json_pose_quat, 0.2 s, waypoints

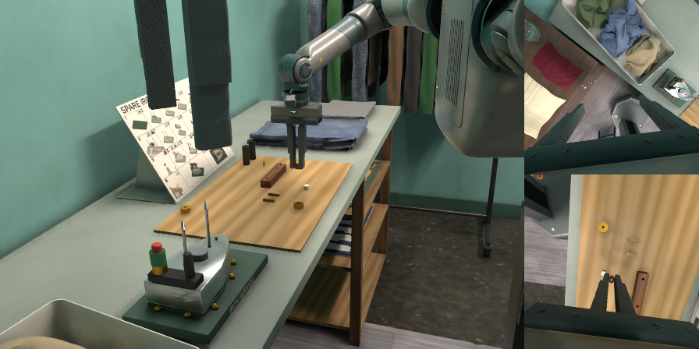R 397 -473 86, 0 -1 -100, 96 -27 0, 13. L 443 478 471, 0 0 -100, 50 -86 0, 128. Base. Camera 338 871 565, 11 -93 -35, -99 -10 -4
{"right": {"position": [0.397, -0.473, 0.086], "rotation": [0.004, 0.796, 0.605, -0.002], "gripper": 0.013}, "left": {"position": [0.443, 0.478, 0.471], "rotation": [0.000, 0.966, 0.260, 0.000], "gripper": 0.128}, "base": [0.000, 0.000, 0.000]}

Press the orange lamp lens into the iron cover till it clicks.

{"right": {"position": [0.451, -0.348, 0.101], "rotation": [0.000, 0.796, 0.605, 0.000], "gripper": 0.000}, "left": {"position": [0.443, 0.479, 0.470], "rotation": [0.001, 0.966, 0.260, -0.001]}, "base": [0.000, 0.000, 0.001]}
